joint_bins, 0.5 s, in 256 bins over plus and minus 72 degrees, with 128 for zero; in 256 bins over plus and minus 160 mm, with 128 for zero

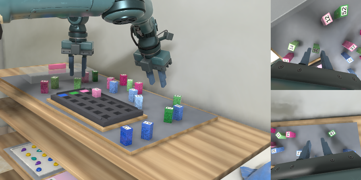R joints 95 5 -111 61 -92 50 36, 640 21 94, 43 20 -88, 42 -91 0, 34. L joints 96 57 -107 104 90 -77 -74, 450 276 75, 0 0 -100, 86 -52 0, 33. Torso joints 362. Base. Camera 83 -792 358, 48 83 -29, 87 -49 6

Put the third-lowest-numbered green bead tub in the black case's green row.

128 128 128 128 128 128 128 78 123 127 127 126 125 132 128 76 128 128 128 128
